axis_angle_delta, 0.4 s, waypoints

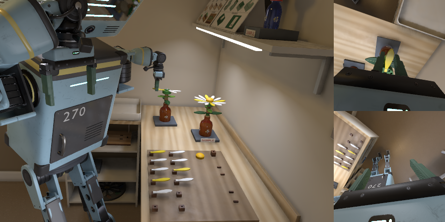R 303 -206 519, 0 0 -100, 0 -100 0, 110. L -118 759 243, -1 -2 -100, -68 73 0, 26. Base. Camera 828 -592 733, -50 79 -36, 83 56 7

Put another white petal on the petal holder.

right position: 0.0 -0.1 0.1; rotation: -0.78 0.63 0.09 0.1
left position: 0.0 0.0 3.5; rotation: 0.31 0.85 -0.43 0.5
base: 0.0 0.0 0.0
